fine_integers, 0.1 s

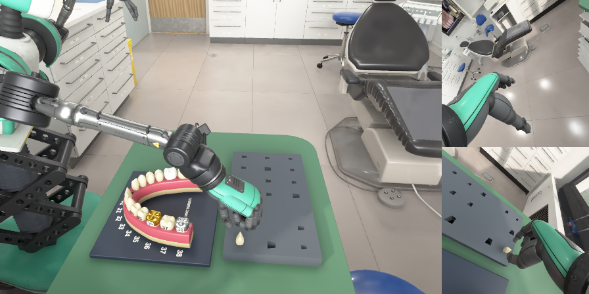R 649 -646 81, -1 0 -100, 95 -31 -1, 16, tips 15 25 125, 15 69 125, 7 43 74, -10 40 66, -22 39 60. L 409 434 278, 0 0 -100, -100 0 0, 96, tips 15 12 123, 21 -106 124, 4 -106 125, -13 -107 122, -28 -104 102. Base. Camera 510 -1103 584, 18 82 -55, 98 -22 -1
64858,-64594,8134,-25396,-18374,144,1612,1507,2487,12466,1525,6876,12536,657,4322,7368,-1000,4033,6596,-2166,3902,5953,40868,43441,27813,-22220,22203,-52,9600,1503,1200,12308,2110,-10566,12424,400,-10619,12530,-1255,-10690,12154,-2815,-10437,10222,0,0,0

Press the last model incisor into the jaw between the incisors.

65094,-64702,7858,-25392,-18501,49,1602,1514,2494,12467,1488,6787,12585,653,4332,7389,-1009,4058,6550,-2145,3928,5960,40798,43482,27848,-22222,22203,-60,9600,1503,1200,12308,2110,-10566,12424,400,-10619,12530,-1255,-10691,12154,-2815,-10437,10222,-17,6,0
